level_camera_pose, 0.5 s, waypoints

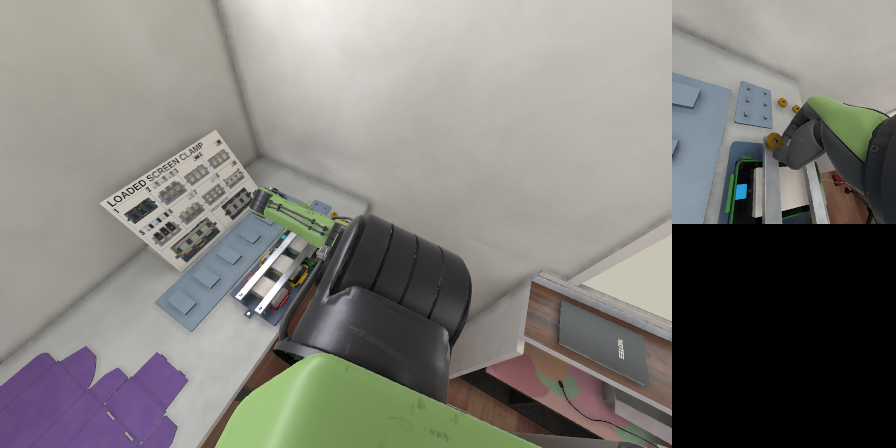R -121 717 540, -1 100 -2, 84 2 54, 1, tips 18 35 123, 16 57 123, 7 45 63, -10 44 56. Base. Head -68 53. Camera 781, 0 79 61, 100 0 0
R470679385499600498584502554001t500500500i500500500m500500500r500500500 B500500500 E500500

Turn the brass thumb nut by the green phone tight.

R469679387498600499584503554000t499522490i505480490m500500501r500499502 B500500499 E501500
